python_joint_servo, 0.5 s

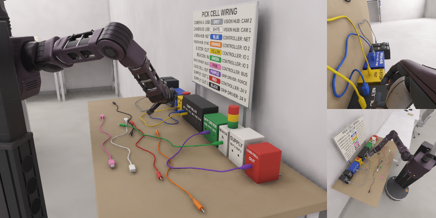R joints 59 119 -110 103 -105 -29 150, 273 -587 82, 50 -54 -68, 86 40 31, 9, tips 14 24 91, 14 54 92, 5 37 62, -9 34 56, -18 33 50. Torso joints 659. Base. Camera -829 -711 417, 94 15 -30, 15 -99 -2
arm.servo_j([1.037, 2.083, -1.925, 1.790, -1.830, -0.512, 2.627])
arm.gripper.move(0.009)
arm.move_thumb(0.014, 0.024, 0.091)
arm.move_index(0.014, 0.054, 0.092)
arm.move_middle(0.005, 0.037, 0.062)
arm.move_ring(-0.009, 0.034, 0.056)
arm.move_little(-0.018, 0.033, 0.050)
torso.move(0.659)
base.move(0.000, 0.000, 0.000)

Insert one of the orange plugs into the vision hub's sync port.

arm.servo_j([1.024, 2.108, -1.906, 1.817, -1.838, -0.505, 2.635])
arm.move_ring(-0.009, 0.034, 0.055)
arm.move_little(-0.017, 0.033, 0.050)
base.move(-0.001, 0.000, 0.000)
